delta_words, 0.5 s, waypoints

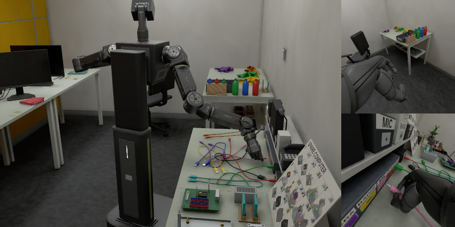R 448 794 1618, 42 91 -5, -13 0 -99, 1, tips 16 28 90, 16 46 92, 6 39 52, -9 36 46, -19 35 42. L -243 550 2526, 45 87 -21, -41 0 -91, 20, tips 14 -17 91, 14 -62 91, 5 -36 62, -8 -34 55, -18 -33 50. Base. Camera 812, -1 31 95, 100 2 0

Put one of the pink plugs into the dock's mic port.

R right 2 down 4 near 2 tipaway 1 cw 1 tipleft 7 close 1t500512495i503487491m500500500r500500500l500500500 L right 0t500500500i500500500m500500500r500500500l501500499
